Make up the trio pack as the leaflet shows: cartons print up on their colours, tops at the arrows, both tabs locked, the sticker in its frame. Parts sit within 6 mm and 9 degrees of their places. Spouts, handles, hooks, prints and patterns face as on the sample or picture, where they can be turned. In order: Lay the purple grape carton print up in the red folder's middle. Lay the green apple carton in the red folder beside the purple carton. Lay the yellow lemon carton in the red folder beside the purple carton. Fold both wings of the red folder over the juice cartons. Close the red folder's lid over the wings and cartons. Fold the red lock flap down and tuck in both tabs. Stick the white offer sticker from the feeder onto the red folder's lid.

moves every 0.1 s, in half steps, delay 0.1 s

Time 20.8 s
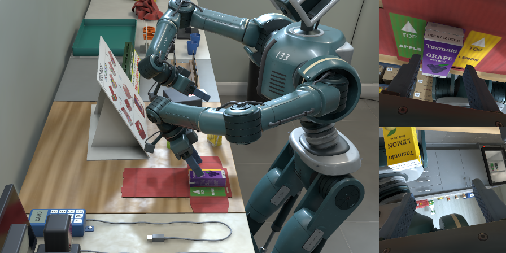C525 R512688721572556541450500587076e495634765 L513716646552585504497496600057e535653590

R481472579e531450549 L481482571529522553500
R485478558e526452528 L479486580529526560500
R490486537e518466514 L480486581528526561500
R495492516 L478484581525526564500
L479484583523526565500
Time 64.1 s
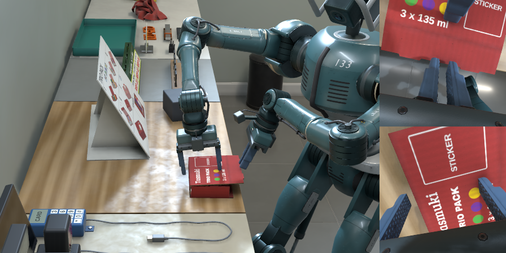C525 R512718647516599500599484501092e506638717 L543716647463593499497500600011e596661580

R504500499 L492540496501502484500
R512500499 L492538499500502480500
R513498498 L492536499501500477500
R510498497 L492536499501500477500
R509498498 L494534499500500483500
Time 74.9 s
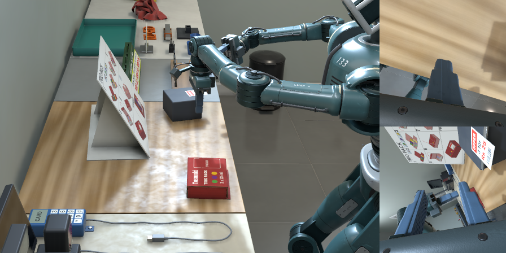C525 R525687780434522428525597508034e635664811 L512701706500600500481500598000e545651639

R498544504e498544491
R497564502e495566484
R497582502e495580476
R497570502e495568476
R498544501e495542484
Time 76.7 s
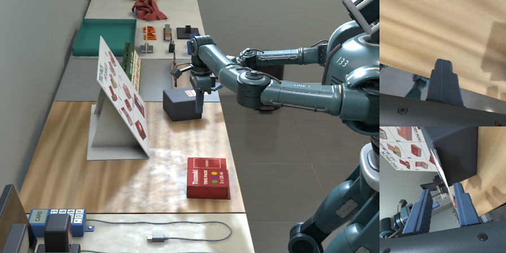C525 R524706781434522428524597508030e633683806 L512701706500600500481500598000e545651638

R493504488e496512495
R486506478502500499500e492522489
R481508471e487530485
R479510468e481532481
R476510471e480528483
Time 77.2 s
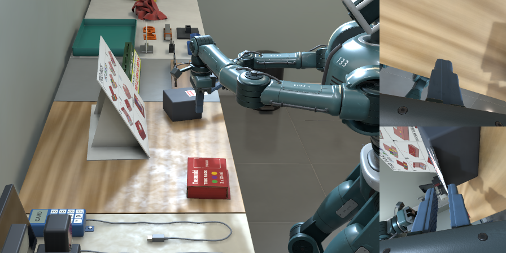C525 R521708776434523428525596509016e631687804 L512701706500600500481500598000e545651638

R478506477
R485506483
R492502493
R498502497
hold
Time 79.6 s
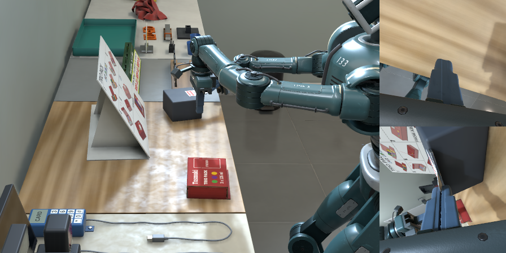C525 R517709772434523429524597509000e628691801 L513700704500600500480500598000e544651637

R522478506 L523466416499484498500
R522472503 L527460395499480498500
R524474495 L530456389499478498500
R517478470499502498500 L530454386500478500500
R509482438500504497500 L532452385500478497500
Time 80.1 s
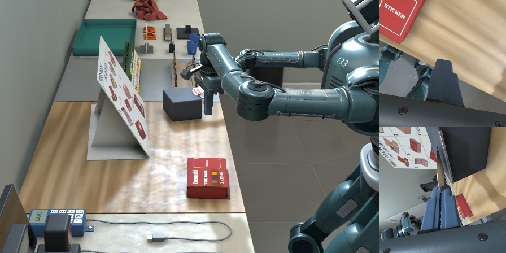C525 R523702770434524429525596508000e634686804 L520689677499600500462499593000e544647607

R502488409502506496500 L531452383500478497500e535468390
R497492388502506493500 L531454383499478498500e545462392
R494492378501506494500 L530454386499478498500e551472400
R494492378501508494500 L530454386499478498500e560468406
R495494395502506496500 L525462402499480498500e558474420
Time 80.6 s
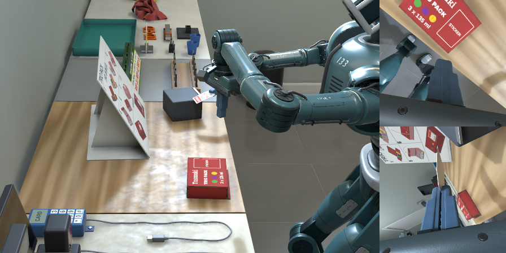C525 R522701741431528434531595508000e630681806 L527677646499600500444499583000e556640579

R498494420500504497500 L519470429499486498500
R499498434500504497500 L514478445499490498500
R498498437500504497500 L512480449500490500500
R498494422500504497500e468572459 L512482452500490500500
R494496408501506494500e461604434 L511482457500492500500
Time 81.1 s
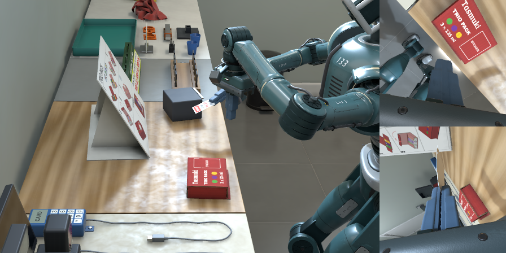C525 R522699724429530436533594508000e621680805 L531671631499600500436499577000e565638569

R494496420501508494500e463590433 L507488472499494498500
R494494445500508497500e470556450 L503496488
R497498470
hold
hold
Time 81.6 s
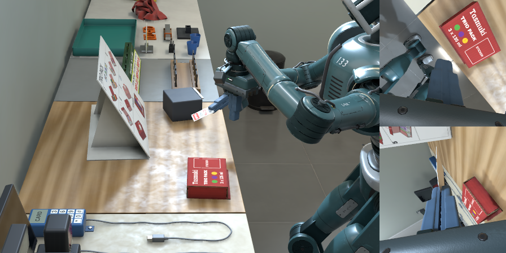C525 R521698707427532440536593506000e613699792 L533669626500600500433500574000e569638565

hold
hold
B500503499
B499507498
B498512496
B497517495
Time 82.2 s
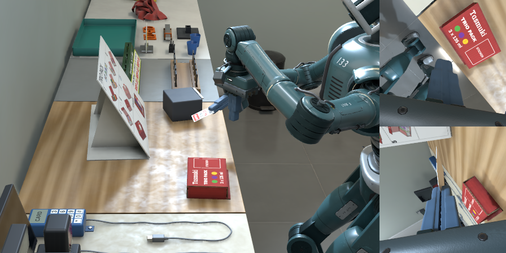C525 R521699706427532440536593506000e613699790 L532669625500600500434500575000e568638564

B497521493
B496524492
B496527490
B495531489
B495534489
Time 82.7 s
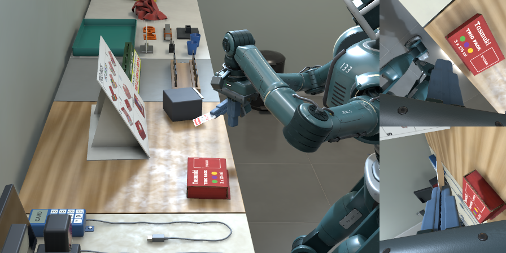C525 R522699697425532442536593505000e616699780 L531669615500600500436500577000e565638555

B494536488
B494537488
B494538487
B494538487
B494538487
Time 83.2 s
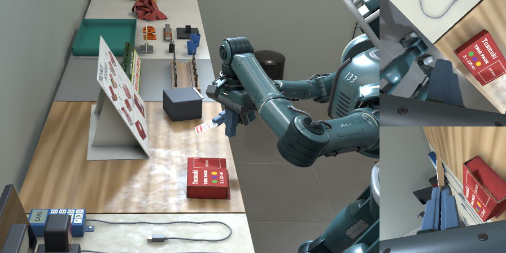C525 R523699683422532445536593503000e621699761 L529669600500600500439500579000e560638539

B495538487
B495537488
B495535488
B495532489
B495529490
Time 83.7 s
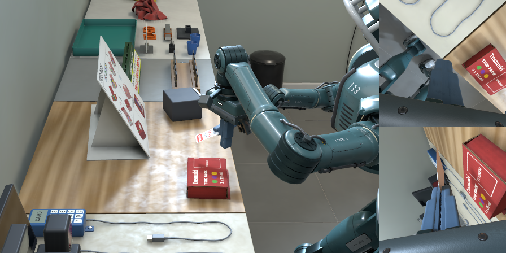C525 R523699668420532449536593502000e625699742 L525669586500600500443500582000e553638522

B496526491
B496523492
B497519494
B498515495
B498510496
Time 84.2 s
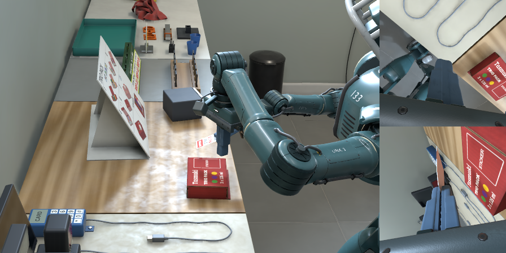C525 R523698659419532452536593501000e627699729 L523669577500600500445500584000e549638512

B499505498
hold
hold
hold
hold
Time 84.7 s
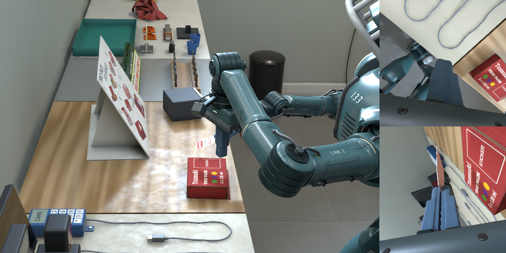C525 R523699658418532452536593501000e628699726 L522669575500600500446500584000e548638510

R500516497 L497506517500504500500
R501532494 L497514540500508500500
R501540494 L492528570500512500500
R501536494 L490536594500518500500
R500522497 L489542610500522500500
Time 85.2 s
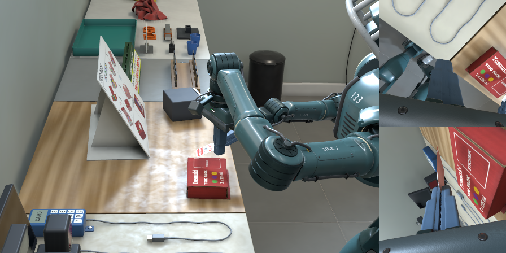C525 R524705657418532452536593501000e629701724 L521673586500600500452500588000e543638515

L488544615500522500500
L488546618501522502500e463504599
L488546618501522502500
L488544618501522502500
L488544618501524502500
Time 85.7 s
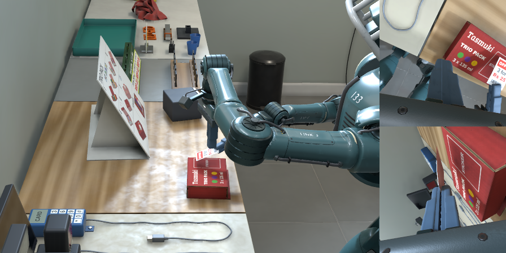C525 R524707656418532452536593501000e630702724 L518686620500600499473501596000e532641547

L486544617501524502500
R500500500 L486544617501522502500
L487544614501522502500
L487540604501520502500
L489530580501516502500
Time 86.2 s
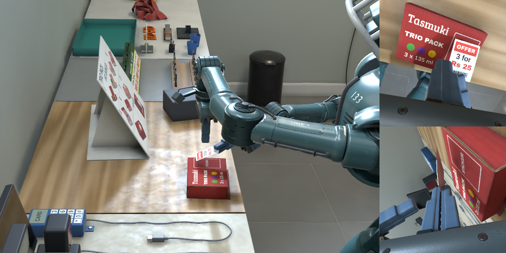C525 R524707656418532452536593501000e630702724 L515697648500600499492501600000e532645572

L493520552501510502500
L496510525
L496502508
hold
hold
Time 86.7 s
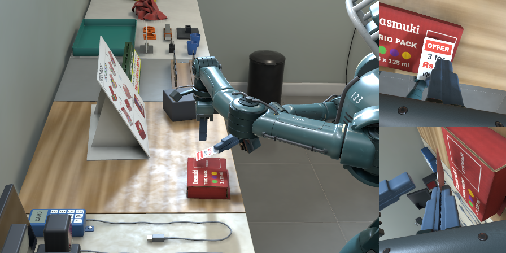C525 R524707656418532452536593501000e630702724 L514700657500600500498500600000e536648586

R498506501501502502500 L499508498500502500500
R496514501501504502500 L498522497
R494522499500506500500 L495538496500504500500
R497524500 L492548496500506500500
R498522501500502500500 L491552494500506500500
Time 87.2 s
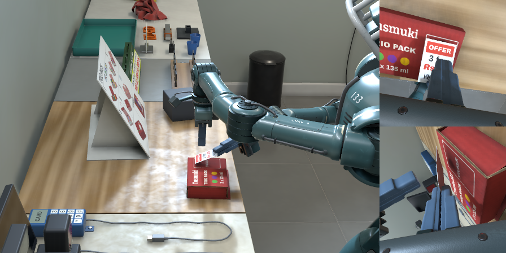C525 R523711656417532454536593500000e631706721 L513707657500600500501500600000e536651585

R498516501 L494550495
L495540496501502502500
L496532498501502502500
L499524498500502500500
L500520500
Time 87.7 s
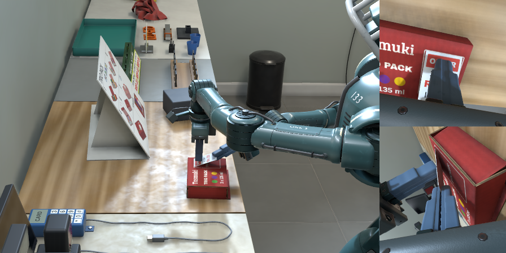C525 R523713657417532455536593500000e631706720 L512717656500600500503500600000e535656585

L501516502
L500512500
hold
hold
L497512500
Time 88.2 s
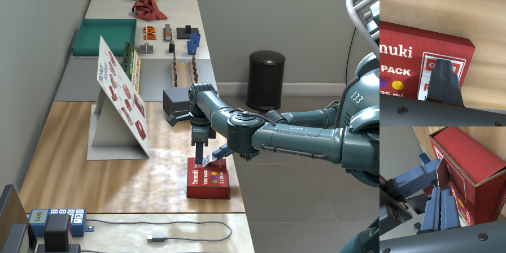C525 R523713657417532455536593500000e631706720 L512719656500600500504500600000e536657585

L497514500
hold
hold
R498502501500500500500
hold
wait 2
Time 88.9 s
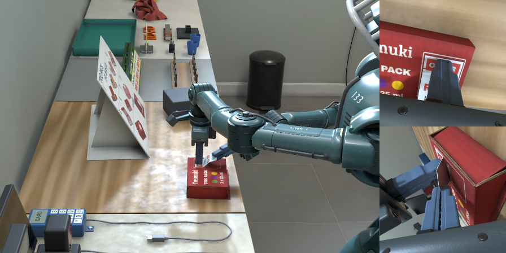C525 R523713657417532455536593501000e631706720 L512719656500600500504500600000e536657585

R498502501499500498509
hold
hold
hold
R501500502
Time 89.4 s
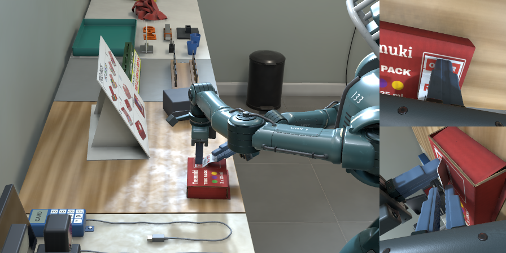C525 R523713657417533455536593500009e631706720 L512719656500600500504500600000e536657585

R510498500498500501500
R520500500
R533500501
R541502502
R547502500
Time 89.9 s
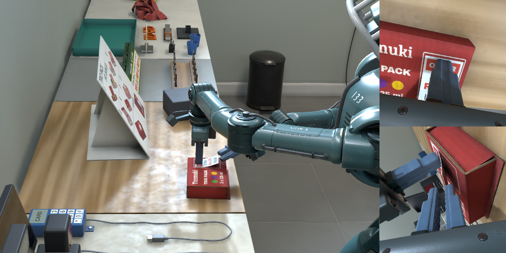C525 R529712657417532455536593500009e637706721 L512719656500600500504500600000e536657585

R550500503
R549496509e554494505
R539498513e548494502
R522500509e527496500
Re508498501
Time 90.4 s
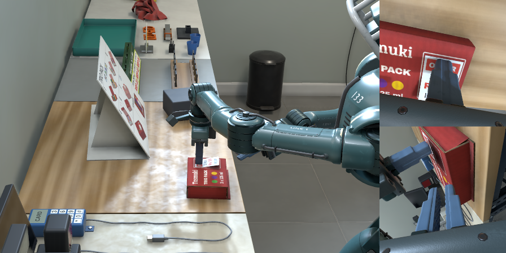C525 R540712658417532455536593500009e648705722 L512719656500600500504500600000e536657585

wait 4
R496502501
hold
hold
hold
R515498507 L500500500
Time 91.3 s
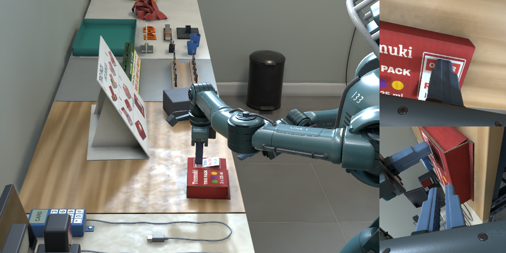C525 R540712658417532455536593500009e649705723 L512719656500600500504500600000e536657585

R531494512e537494500 L503488500
R531492512e539494499 L524484499
R522494506e524490502 L542490499
R510498503e511492505 L532512499
Re503498500 L512526499
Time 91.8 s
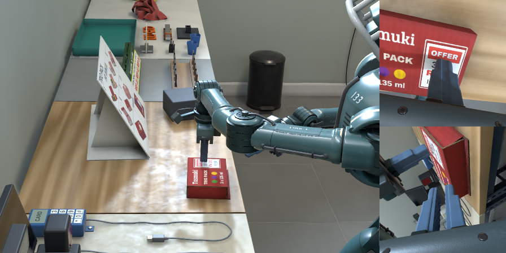C525 R546710660417532455536593500009e655703723 L517717656500600500504500600000e535656583

L503520500
L500510500
L502498499
L507486500
L522484499
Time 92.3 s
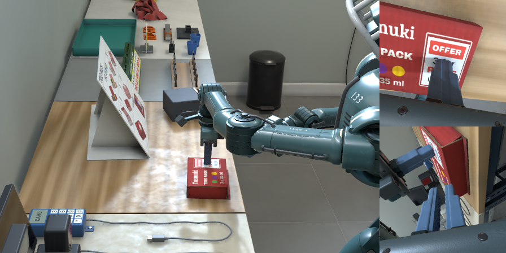C525 R546711660417532455536593500009e656702723 L518719656500600500504500600000e535657583

L536492498
L529514499
L513526501
R500500500 L501520502
L501508502
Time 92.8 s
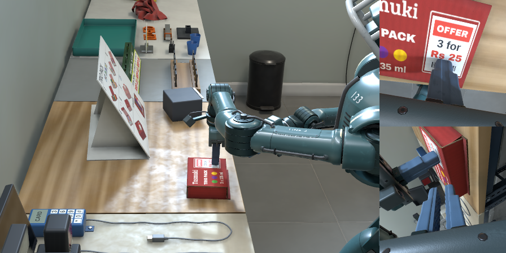C525 R546711660417532455536593500009e656702723 L524719655500600500504500600000e534657581

L500492500
L500476500
L500474500
hold
hold
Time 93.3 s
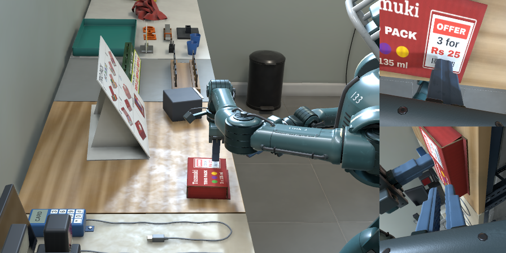C525 R546711660417532455536593500009e656702723 L524715655500600500504500600000e534655581

L498500501
hold
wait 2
R501500502
hold
hold
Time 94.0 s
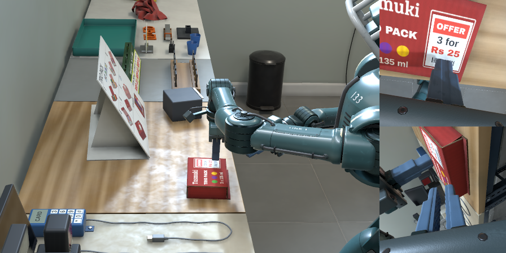C525 R546711660417532455536593500009e656702723 L524715655500600500504500600000e534655581

hold
R504490505500502500540 L498490494500500500540
R505476514500502500540 L497476485500500500540
R508460531500500500540 L492458469500500500540
R512450551500500500540 L486450453500500500540
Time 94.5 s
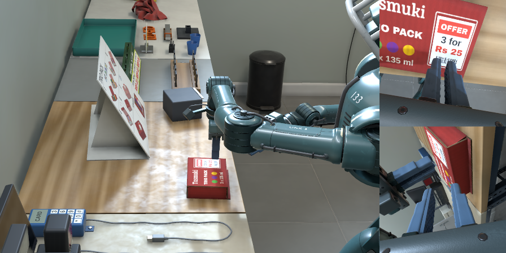C525 R547706664416532455536593499032e657698727 L523710652500600500504500600016e533653578

R519444566500500500538 L479444434500500500540
R521446572 L478446427500500500540
R513460552 L483462446500500500536
R507480527 L491480472
R504490519 L497490485499500498500
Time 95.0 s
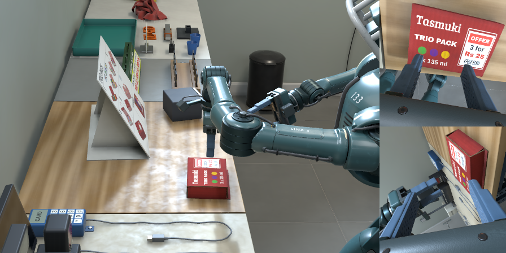C525 R551694677417532455536593500070e662672738 L519699638499600501504499600057e531648565

R503490518 L495490486
R503490515 L495490486
R505492516 L495490486
R505492516 L497490485
R505490516 L497490485
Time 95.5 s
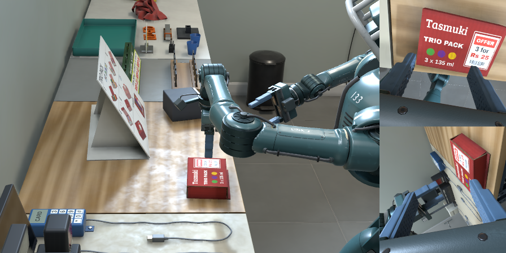C525 R552692681417532455536593499070e664661740 L517697635500600500504500600070e531646561

R505488516 L497490485
R505488521503502500500 L495488484
R506484525 L493484478
R505486521500500500500 L493486480
L496492491
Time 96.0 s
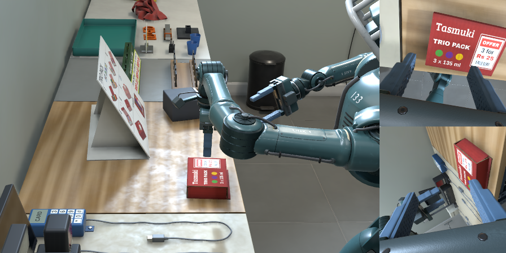C525 R554688686416532456536593500070e669660739 L516693630500600500504500600070e531645557

R501498502
hold
hold
R500500500
hold
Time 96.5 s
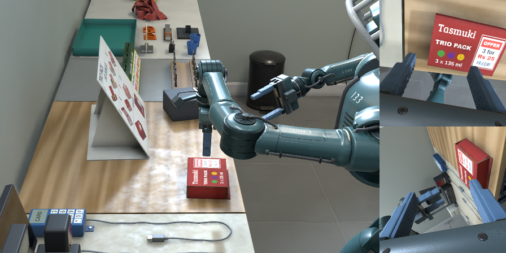C525 R554688687417532455536593500070e670661738 L516693629500600500504500600070e531645556

hold
hold
hold
hold
hold
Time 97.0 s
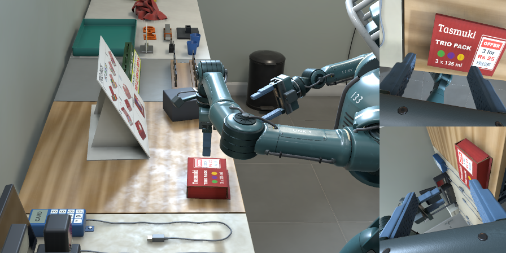C525 R554688687416532455536593500070e670661738 L516693629500600500504500600070e531645556

done
